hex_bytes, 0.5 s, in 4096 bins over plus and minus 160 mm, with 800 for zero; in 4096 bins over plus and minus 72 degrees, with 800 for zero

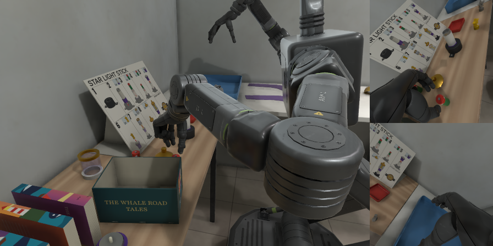R 183 81 1213, 0 100 0, -96 0 29, 96, tips 15 -12 123, 21 106 124, 4 106 125, -13 107 122, -28 104 102. L -39 330 603, 0 100 0, 54 0 -84, 39, tips 15 -20 124, 23 -74 125, 6 -74 125, -10 -41 66, -22 -39 60. Base. Camera 415, -1 39 92, 100 3 0

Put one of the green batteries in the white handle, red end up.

8008008008008008000008008008008008008008008008008008008008008008008007F792D800800800965800800800800800800800800800800800800800800800800800800
